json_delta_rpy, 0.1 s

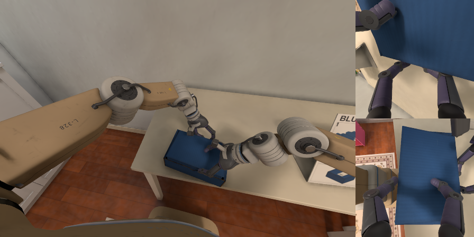R 347 -32 884, 11 58 -81, 99 -15 3, 72, tips 0 -44 146, 0 44 146. L 477 -43 843, -10 -54 -84, 14 82 -55, 15, tips 0 15 146, 0 -16 146. Base. Camera 102 19 1376, 66 15 -74, 22 -98 0

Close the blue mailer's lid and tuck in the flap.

{"right": {"position": {"x": -0.4, "y": 0.1, "z": -2.6}, "rotation": {"roll": 0.2, "pitch": 0.8, "yaw": 0.0}, "grip": 0.37, "thumb": {"thumb_x": 0.0, "thumb_y": 2.0, "thumb_z": -0.9}, "index": {"index_x": 0.0, "index_y": -1.1, "index_z": -1.2}}}
